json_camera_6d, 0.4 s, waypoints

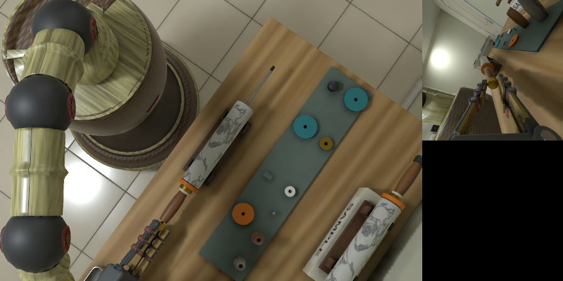R -135 222 1271, 57 -77 28, 31 51 80, 27. Base. Camera 1352, -1 -9 -100
{"arm": {"position": [-0.135, 0.222, 1.271], "rotation": [0.760, 0.369, -0.535, 0.312, 0.515, 0.799], "gripper": 0.027}, "base": [0.000, 0.000, 0.000]}

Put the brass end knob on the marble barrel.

{"arm": {"position": [-0.135, 0.222, 1.270], "rotation": [0.719, 0.641, 0.269, -0.387, 0.048, 0.921], "gripper": 0.021}, "base": [0.000, 0.000, 0.000]}
